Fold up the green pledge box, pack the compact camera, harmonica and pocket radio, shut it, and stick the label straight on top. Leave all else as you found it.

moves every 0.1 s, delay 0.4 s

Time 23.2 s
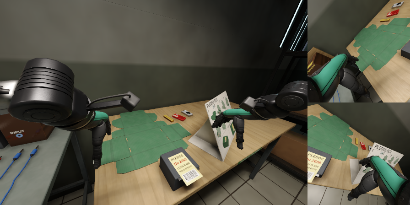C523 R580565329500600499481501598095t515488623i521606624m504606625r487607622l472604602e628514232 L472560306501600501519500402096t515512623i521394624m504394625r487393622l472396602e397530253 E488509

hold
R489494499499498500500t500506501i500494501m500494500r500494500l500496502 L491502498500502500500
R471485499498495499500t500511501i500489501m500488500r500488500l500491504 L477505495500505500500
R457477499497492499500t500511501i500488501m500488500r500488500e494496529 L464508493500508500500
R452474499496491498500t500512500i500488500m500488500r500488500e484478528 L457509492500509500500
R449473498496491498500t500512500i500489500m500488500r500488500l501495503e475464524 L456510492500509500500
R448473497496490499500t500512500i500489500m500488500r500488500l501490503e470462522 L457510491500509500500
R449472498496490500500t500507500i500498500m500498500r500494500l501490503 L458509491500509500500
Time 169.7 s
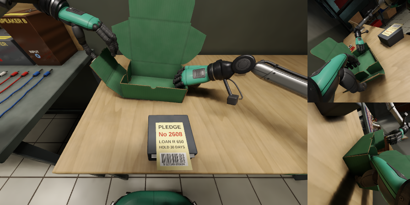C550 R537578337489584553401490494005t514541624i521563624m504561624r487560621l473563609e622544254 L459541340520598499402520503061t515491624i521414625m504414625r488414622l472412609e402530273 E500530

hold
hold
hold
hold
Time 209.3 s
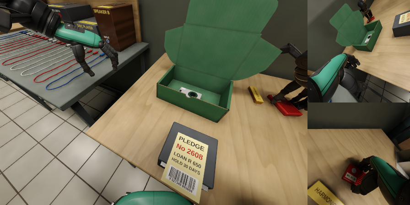C550 R639579315500600499600500491056t515510625i521581626m504581625r487584622l472589609e625505237 L462548326508600506407509464062t515492625i521415625m504415625r488414621l473412610e388534256 E500530

Ri499483498m500491499r501495499
Rt500529494l500498501
Ri500482497
hold
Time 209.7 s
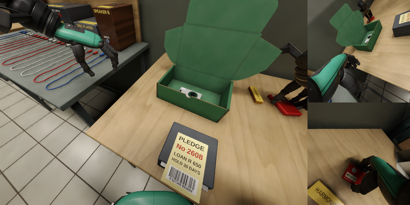C550 R639579315500600499600500491052t516513625i521580625m504581625r487580622l472589609e625505237 L462548326508600506407509464062t515492625i521415625m504415625r488414621l473412610e388534256 E500530

R500489500500497500500m501492498l500501500
R500469500500492500500
R500452499500489500500
R499445498500487500500
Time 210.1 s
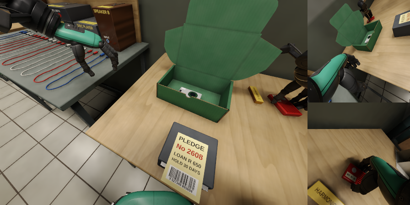C550 R639579315500600499600500491052t516513625i521580625m504580625r487580622l472587610e625505237 L462548326508600506407509464062t515492625i521415625m504415625r488414621l473412610e388534256 E500530

R492448494500487500500
R479458485500487500500e505500476
R467472476500486500500e507508474
R460486470500486500500e509517474
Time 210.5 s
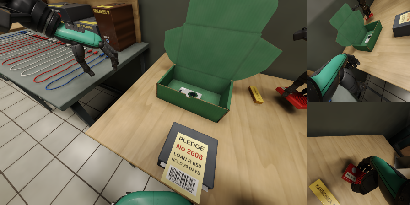C550 R639565315500600499600500503052t516513625i521580625m504580625r488580622l473588610e626504232 L462548326508600506407509464062t515492625i521415625m504415625r488414621l473412610e388534256 E500530

R455495468499486500500t499530493i500483497r500496499e505511476
R454497468499487500500e499496475
R453498469499487500500e497492479
R450498473499487501500e499497489
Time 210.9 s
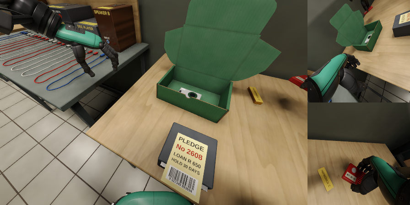C550 R629550308500600500597500523052t516513625i521580625m504580625r488580622l473588610e628505222 L462549327508600506407509464062t515492625i521415625m504415625r488414621l473412610e388534256 E500530

R450498486499487501500e497491503
R453500504499487501500e489475517
R454501518499488501500e483464526
R452500526499487501500e479464535
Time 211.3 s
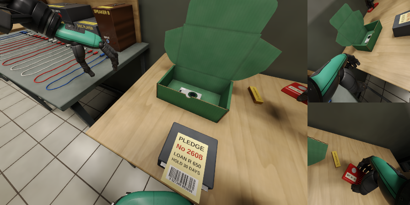C550 R609549296501600500591499542052t515513624i522579625m504580625r487580622l473588610e629507212 L462548326508600506407509464062t515492625i521415625m504415625r488414621l473412610e388534256 E500530

R450500530500486501500e476467538
R450500531500486502500
R450500531500486502500
R450500531501486502500e471482536
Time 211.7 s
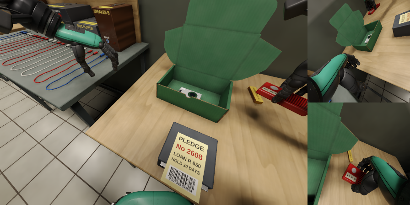C550 R590548298501600500582499557052t515513624i522579625m504580625r487580622l473588610e625497217 L462548326508600506407509464062t515492625i521415625m504415625r488414621l473412610e388534256 E500530

R450501531501486502500e478496541
R450501531500486502500e483509545
R453506529500487502500t502530494e486517545
R461522524500490502500e490525543
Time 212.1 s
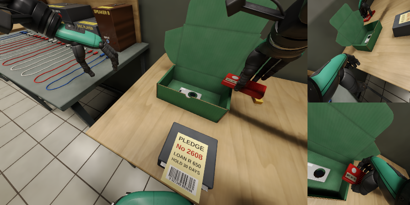C550 R570548311501600499569500573052t515513624i522579625m504580625r487580622l473588610e613484233 L462548326508600506407509464062t515492625i521415625m504415625r488414621l473412610e388534256 E500530

R472534517501493502500e494530538
R485541508e500529527
R495540502e501522517
R499534500e501516511
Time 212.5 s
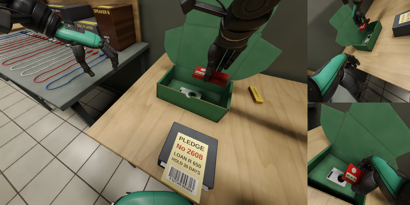C550 R550549324501600499554500584052t515513624i522579625m504580625r487580622l473588610e605485250 L462548326508600506407509464062t515492625i521415625m504415625r488414621l473412610e388534256 E500530

R499524499e501513508
R499513499e501509505
R500504499500500500500
hold
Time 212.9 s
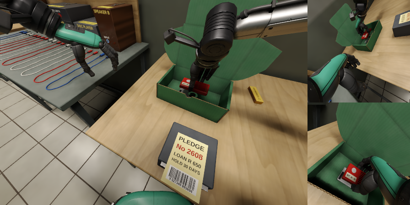C550 R545565327500600499550501587052t515512624i522579625m504580625r487580622l473588610e603495262 L462548326508600506407509464062t515492625i521415625m504415625r488414621l473412610e388534256 E500530

hold
R500500500
R500502500
R500503500
R499503500
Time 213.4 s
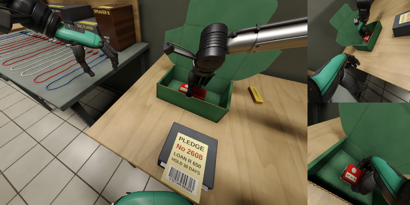C550 R545570327500600500550500587052t515512624i522579625m504580625r487580622l473588610e604499264 L462548326508600506407509464062t515492625i521415625m504415625r488414621l473412610e388534256 E500530

R499503500
R500504499
R500504499
R500504499
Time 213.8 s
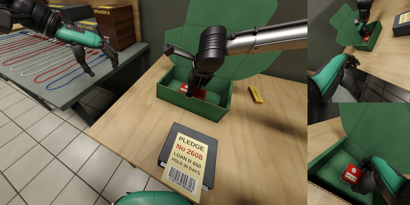C550 R545571327500600500550500587052t515512624i522579625m504580625r487580622l473588610e604499265 L462548326508600506407509464062t515492625i521415625m504415625r488414621l473412610e388534256 E500530

R500499500
hold
hold
hold
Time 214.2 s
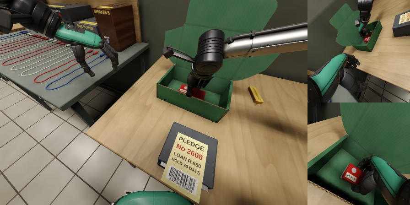C550 R545573327500600500550500586052t515512624i522579625m504580625r487580621l473588610e604500265 L462548326508600506407509464062t515492625i521415625m504415625r488414621l473412610e388534256 E500530

hold
hold
Rt502527495i499485498m500493499r500497500
R500500499t501513499i499493500m500497500r500499500
Rt500499500i500501500m500501500r500501500l500501500
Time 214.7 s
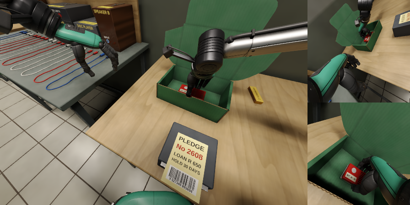C550 R545573327500600500550500587052t515512624i522579625m504580625r487580621l473588610e603499265 L462548326508600506407509464062t515492625i521415625m504415625r488414621l473412610e388534256 E500530

hold
Rt499499500i501501500m500502500r500502500l500502499
Rt500499500i500502500m500502500r500502500l500503499
Rt500497500i500504500m500504500r500504500l500504499
Rt500491500i500509500m500509500r500509500l500508497
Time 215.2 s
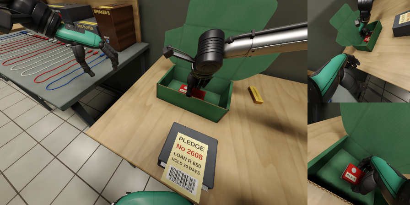C550 R545573327500600500550500587054t516511625i521580626m504581625r487581622l472588610e603499265 L462548326508600506407509464062t515492625i521415625m504415625r488414621l473412610e388534256 E500530

Rt500493500i500507500m500507500r500507500
Rt500496500m500504500
Ri499501500l500501500
Rt500501500l500498501
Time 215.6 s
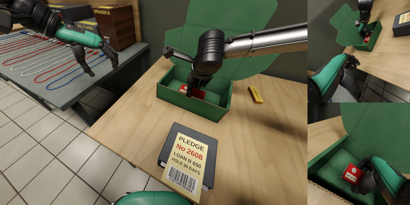C550 R545573327500600500550500587059t515509625i522583626m504583625r487583622l472592608e604499265 L462548326508600506407509464062t515492625i521415625m504415625r488414621l473412610e388534256 E500530

Rl500497501
Rl500497502
Rl500497501
R500499500m500499500r500499500l500495502
R500487500500495500500t500506500i500494500m500493500r500493500l500489501
R500469500500487500500t500511500i500489500m500488500r500488500l499490500
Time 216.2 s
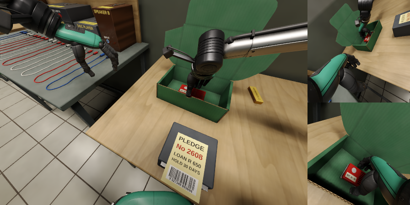C550 R545573327500600500550500587072t515503625i521590626m504590625r487590622l473595607e603499265 L462548326508600506407509464062t515492625i521415625m504415625r488414621l473412610e388534256 E500530

R503458499501482500500t500511500i500489500r500494500l500497500
R506456496501481500500t500503500i500496500m500495500r500495500l500498500
R515462491501481500500t500503500i500497500m500498500
R525471485500481500500t500500499
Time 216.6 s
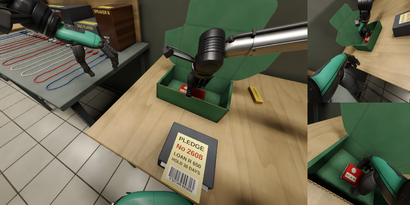C550 R545571327500600499548501588069t515504625i521589626m504588625r487588622l473587610e604499264 L462548326508600506407509464062t515492625i521415625m504415625r488414621l473412610e388534256 E500530

R534484480500481500500t500509499i500494499m500497499
R537492477500480500500t500502500i500499500m500499500
R539497476500480500500
R539498476500481500500m500501500
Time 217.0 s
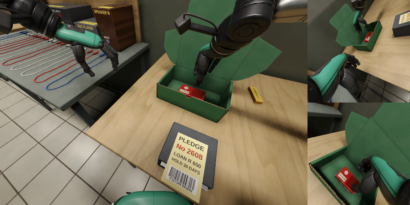C550 R548554325500600500523500597050t515513625i521579626m504578625r487579622l473581609e613498254 L462548326508600506407509464062t515492625i521415625m504415625r488414621l473412610e388534256 E500530

R538498476500481500500m500501500
R538498476500481499500
R539499476500481499500
R539499476500481499500
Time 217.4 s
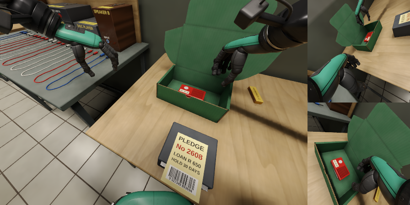C550 R562550316500600500494500600044t515517624i521577626m504577625r487579622l473580609e628511235 L462548326508600506407509464062t515492625i521415625m504415625r488414621l473412610e388534256 E500530

R539498476499481499500e499532475
R539498476499481499500e497525479
R540499481499481500500e497518484
R541499489500481500500
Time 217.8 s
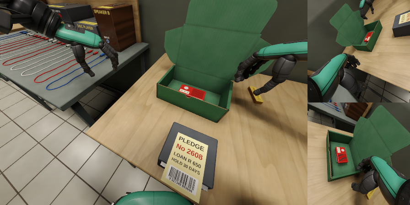C550 R578549306500600501467499594046t515516624i521577626m504578625r487579622l473580609e633532219 L462548326508600506407509464062t515492625i521415625m504415625r488414621l473412610e388534256 E500530

R538500505499481499500
R531501523499480499500
R524501536499480499500
R520502540500481499500
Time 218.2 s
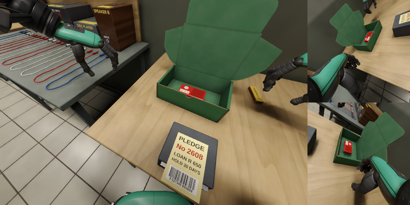C550 R594549296499600501442499581046t515516624i521577626m504578625r487579622l473580609e632544210 L462548326508600506407509464062t515492625i521415625m504415625r488414621l473412610e388534256 E500530

R517502541501481499500
R517502541501481499500
R516507541501483499500
R515515539501485499500
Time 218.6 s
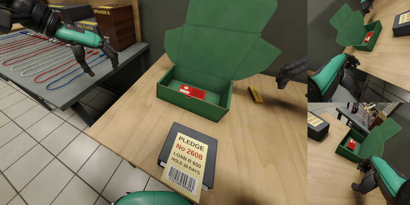C550 R607549303499600500421500561046t515516624i521577626m504578625r487579622l473580609e633536216 L462548326508600506407509464062t515492625i521415625m504415625r488414621l473412610e388534256 E500530

R511526528501489499500
R506534514
R503533504
R502527500
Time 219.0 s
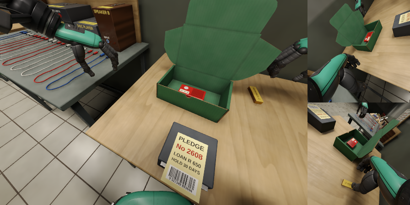C550 R615551320499600499407500537046t515516624i521577626m504578625r487579622l473580609e629517235 L462548326508600506407509464062t515492625i521415625m504415625r488414621l473412610e388534256 E500530

R501517499
hold
hold
R499499500
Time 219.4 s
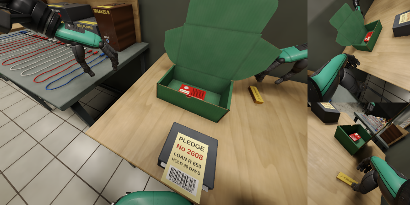C550 R618563328500600499404500528046t515516624i521577626m504578625r487579622l473580609e625515245 L462548326508600506407509464062t515492625i521415625m504415625r488414621l473412610e388534256 E500530

hold
R501507498
R504517495
R505522494
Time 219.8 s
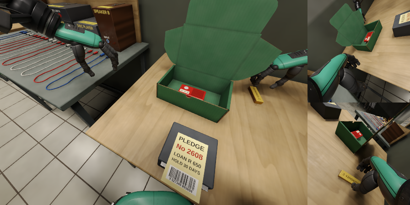C550 R618567328500600500404500528046t515516624i521577626m504578625r487579622l473580609e626517245 L462548326508600506407509464062t515492625i521415625m504415625r488414621l473412610e388534256 E500530

R503520497
R501517499
R500513500
R500507500
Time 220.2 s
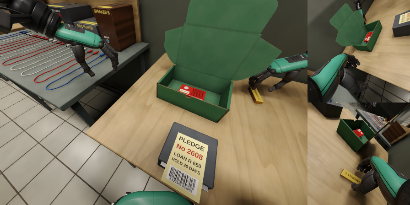C550 R619572327500600500404500528046t515516624i521577626m504578625r487579622l473580609e626518244 L462548326508600506407509464062t515492625i521415625m504415625r488414621l473412610e388534256 E500530

hold
R500500500
hold
Rt500501500i500498500m500499500r500499500
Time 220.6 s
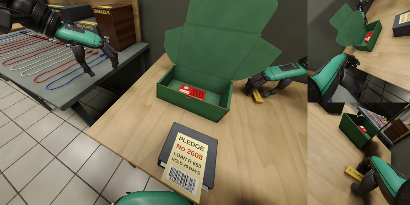C550 R620579326500600500404500528046t515516624i521577626m504578625r487579622l473580609e627520244 L462548326508600506407509464062t515492625i521415625m504415625r488414621l473412610e388534256 E500530

Rt500505500i500494500m500495500r500495500l500496500
hold
Rt500505500i500494500m500495500r500495500l500496500
Rt500504500i500494500m500495500r500495500l500496500
Rt500504500i500494500m500495500r500495500l500496500
Rt500504500i500494500m500495500r500495500l500496500
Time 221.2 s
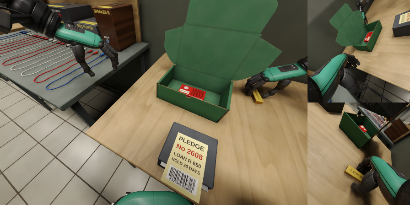C550 R620579327500600500404500528042t515518624i521575626m504576625r487577622l473579609e627520244 L462548326508600506407509464062t515492625i521415625m504415625r488414621l473412610e388534256 E500530

Rt500504500i500493500m500495500r500495500l500496500
Rt500505500i500493500m500495500r500495500l500496500
Rt499500500i500499499m500495500r500495500l500495500
Rm500498500r500495500l500495500
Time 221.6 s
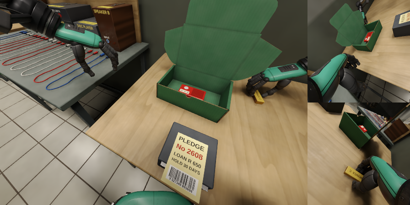C550 R620579327500600500404500528030t515523625i521567626m504569625r487570622l473574609e627520244 L462548326508600506407509464062t515492625i521415625m504415625r488414621l473412610e388534256 E500530

Rt500511497i500492498m500499499r500492500l500491500
Rt502523494i500486497m500497499r500498499l500492500
Rt503532488i499482494m500494497r501496498
Rr501495498
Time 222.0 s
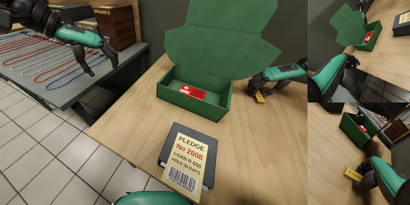C550 R620579327500600500404500528024t515524625i521563626m504564625r487565622l473568609e627520244 L462548326508600506407509464062t515492625i521415625m504415625r488414621l473412610e388534256 E500530

Rt502531489i499481493m500494497r501496499l500499500
hold
Ri499480493
hold
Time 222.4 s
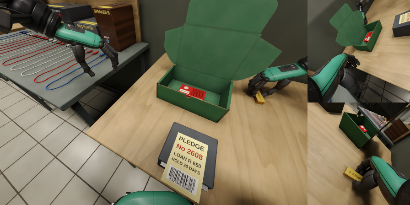C550 R620579327500600500404500528021t516526624i521562626m504563625r487563622l473559609e627520244 L462548326508600506407509464062t515492625i521415625m504415625r488414621l473412610e388534256 E500530

R500499499500501500500
R500486499500506500500
R500468500500513500500
R500455500500517500500
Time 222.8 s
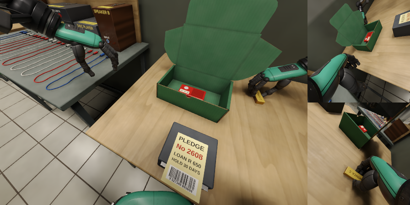C550 R620579327500600500404500528021t516527624i522562626m504563625r488563622l473558609e627520244 L462548326508600506407509464062t515492625i521415625m504415625r488414621l473412610e388534256 E500530

R500451499500519500500
R497453493500519500500
R493457485500519501500
R488469473500519501500
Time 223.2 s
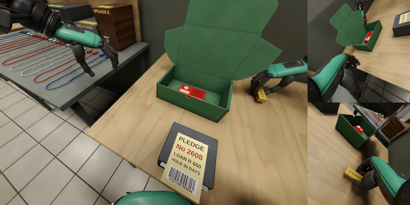C550 R620573326500600500407500537021t516527624i521563626m504563625r488563622l473558609e628519240 L462548326508600506407509464062t515492625i521415625m504415625r488414621l473412610e388534256 E500530

R483483463500519500500
R481493457499519500500e506548464
R480496456499519501500e500547467
R479498456499520501500e496541469
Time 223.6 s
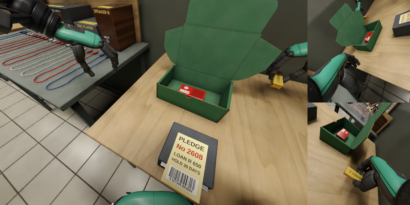C550 R618554324500600500421500561021t516527624i521563626m504563625r488563622l473558609e631520230 L462548326508600506407509464062t515492625i521415625m504415625r488414621l473412610e388534256 E500530

R478498456499519500500e493537474
R471498467498519500500
R463498483498519501500
R458499502498519501500
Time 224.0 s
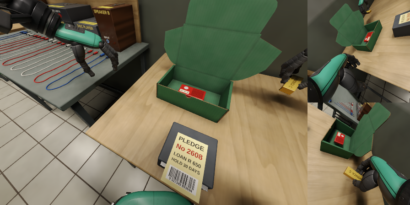C550 R610549307500600501441499581021t516527624i521563626m504563625r488563622l473558609e633538215 L462548326508600506407509464062t515492625i521415625m504415625r488414621l473412610e388534256 E500530

R457500516499519501500
R457500524499518501500
R458500526499519501500
R458500526499519500500t501529490i499479492m501495499
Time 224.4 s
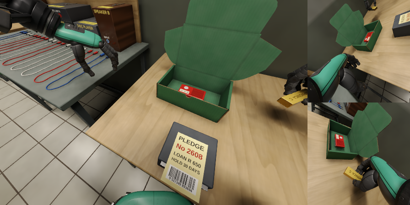C550 R598548294500600501467499594021t516527624i521563626m504563625r488563622l473558609e631549208 L462548326508600506407509464062t515492625i521415625m504415625r488414621l473412610e388534256 E500530

R458500526500519500500
R458500526500519501500
R458500526500520501500e472447549
R458500525500520501500
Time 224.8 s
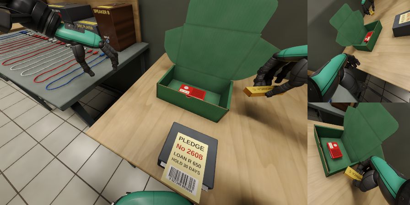C550 R581548303500600500494500600021t516527624i521563626m504563625r488563622l473558609e633532219 L462548326508600506407509464062t515492625i521415625m504415625r488414621l473412610e388534256 E500530

R458501525500519500500
R461507524500518500500
R464516522500515501500
R475526515500510501500
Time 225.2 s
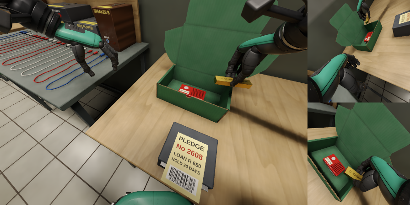C550 R564548314500600500523500597021t515527624i519563626m504563625r488562622l473558609e626507238 L462548326508600506407509464062t515492625i521415625m504415625r488414621l473412610e388534256 E500530

R488534507e486507520
R498533501
R501528499
R501516499
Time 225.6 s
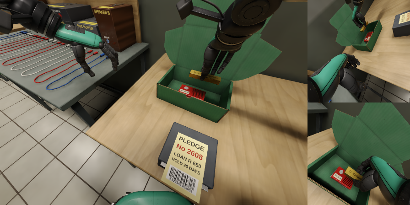C550 R548551325500600499547500588021t515527624i519563626m505563625r488562622l473558609e608494257 L462548326508600506407509464062t515492625i521415625m504415625r488414621l473412610e388534256 E500530

R499506500
hold
hold
hold
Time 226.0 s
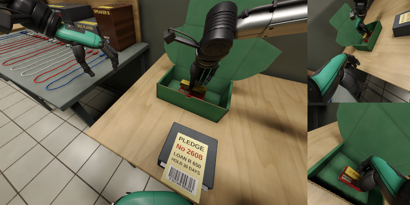C550 R545565327500600500550500587021t515527624i519563626m505563625r488562622l473558609e604496263 L462548326508600506407509464062t515492625i521415625m504415625r488414621l473412610e388534256 E500530

R501501499
R501502499
R500504500
R500504500
R500504500
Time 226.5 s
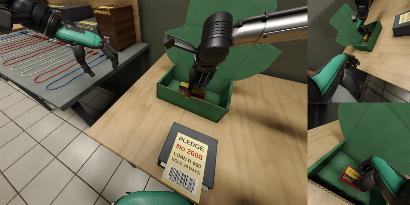C550 R545566327500600500550500587021t515527624i519563626m505563625r488562622l473558609e604497263 L462548326508600506407509464062t515492625i521415625m504415625r488414621l473412610e388534256 E500530

R500503499
R500504499
R500499500
R500499500
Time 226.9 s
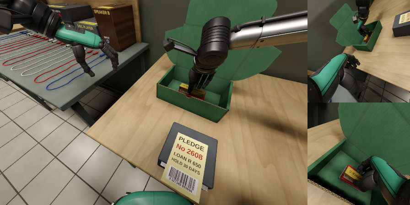C550 R545568327500600500550500587021t515527624i519563626m505563625r488562622l473558609e604497264 L462548326508600506407509464062t515492625i521415625m504415625r488414621l473412610e388534256 E500530

Rt501529490i501478491m500495498r500496498
hold
hold
Ri498480492r500497499
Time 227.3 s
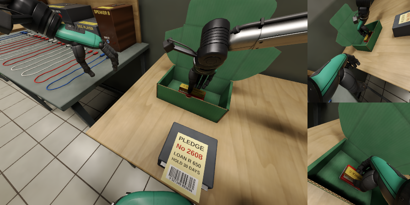C550 R545568327500600500550500587021t515527624i519563626m505563625r488562622l473558609e604497264 L462548326508600506407509464062t515492625i521415625m504415625r488414621l473412610e388534256 E500530

Rt501528490i498482493
Rt500514496i499491497m500498499r500499500
Rt501500500i501500500m500501500r500499500
Rt500499500i500501500r500501500l500501500
